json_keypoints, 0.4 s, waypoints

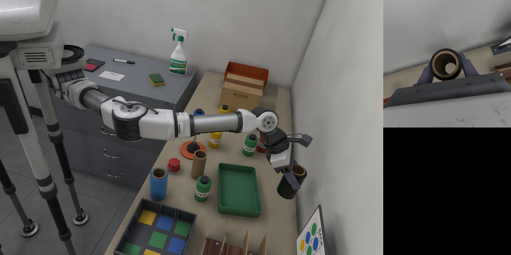R 886 -492 167, 52 -40 -75, -61 -79 1, 58. Base. Camera 366 -893 742, 29 74 -61, 95 -29 11
{"arm": {"points": [823.3, -443.9, 257.7, 909.3, -461.4, 167.1, 861.9, -523.5, 167.7]}, "base": [0.0, 0.0, 0.000]}

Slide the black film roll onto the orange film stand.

{"arm": {"points": [796.0, -393.5, 327.0, 880.8, -413.9, 237.1, 837.1, -471.2, 237.7]}, "base": [0.1, 0.0, 0.000]}
